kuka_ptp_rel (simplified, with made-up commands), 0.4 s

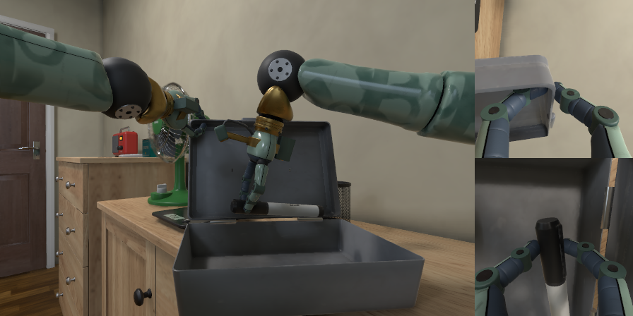R joints 50 82 -28 119 92 -89 61, 369 -296 893, 23 17 -96, 87 -47 12, 12, tips 0 -14 96, 0 9 97. L joints 101 -12 -90 62 30 -10 -115, 490 -304 1018, 43 -90 -8, 7 -5 100, 0, tips 0 1 95, 0 -9 96. Torso joints 255. Head -40 0. Camera 108 -60 955, 76 -64 -1, -64 -76 0

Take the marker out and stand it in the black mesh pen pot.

R: PTP_REL {A1 0.42, A2 4.88, A3 2.67, A4 -2.47, A5 5.12, A6 1.49, A7 -2.14}
R: GRIP(0.0)
L: PTP_REL {A1 -0.01, A2 0.02, A3 0.04, A4 0.06, A5 -0.03, A6 -0.05, A7 -0.01}
